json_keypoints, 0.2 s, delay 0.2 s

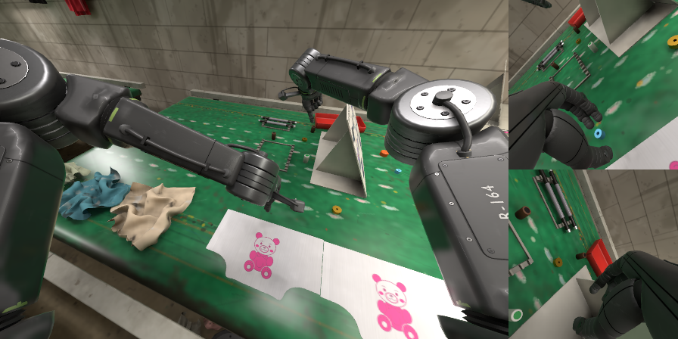R 716 -205 202, -6 -37 -93, 98 -17 0, 20, tips 12 16 104, 12 62 105, 5 37 62, -8 34 56, -18 33 50. L 414 -43 106, 0 0 -100, -94 34 0, 29, tips 12 -18 104, 20 -61 105, 6 -60 105, -8 -33 55, -18 -33 50. Base. Head 0 42. Camera 138 -1 471, 74 0 -67, 0 -100 0
{"right": {"points": [724.0, -160.5, 313.6, 696.5, -201.5, 202.4, 736.3, -208.6, 202.6], "thumb": [12.3, 16.5, 104.1], "index": [12.3, 62.4, 104.9], "middle": [5.3, 36.5, 62.4], "ring": [-8.4, 33.6, 55.5], "little": [-18.0, 32.8, 50.4]}, "left": {"points": [413.5, -43.0, 225.9, 390.3, -35.0, 105.9, 436.8, -51.7, 105.9], "thumb": [12.3, -18.4, 104.4], "index": [20.4, -60.6, 105.5], "middle": [5.5, -60.2, 105.4], "ring": [-8.2, -33.3, 55.0], "little": [-18.0, -33.1, 50.2]}, "base": [0.0, 0.0, 0.000], "head": [0.000, 0.732]}

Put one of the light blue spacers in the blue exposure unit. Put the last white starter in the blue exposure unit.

{"right": {"points": [722.3, -163.4, 287.7, 694.7, -204.5, 176.5, 734.6, -211.6, 176.6], "thumb": [12.2, 16.3, 104.1], "index": [12.2, 62.5, 104.9], "middle": [5.2, 36.6, 63.2], "ring": [-7.7, 33.5, 55.1], "little": [-17.7, 32.8, 50.7]}, "left": {"points": [435.3, -36.0, 219.6, 412.6, -26.7, 99.5, 458.0, -46.0, 99.6], "thumb": [12.4, -17.9, 104.2], "index": [20.6, -60.8, 105.5], "middle": [5.5, -60.1, 105.4], "ring": [-8.5, -32.9, 54.2], "little": [-17.6, -33.1, 50.0]}, "base": [-0.2, 0.0, 0.000], "head": [-0.002, 0.732]}
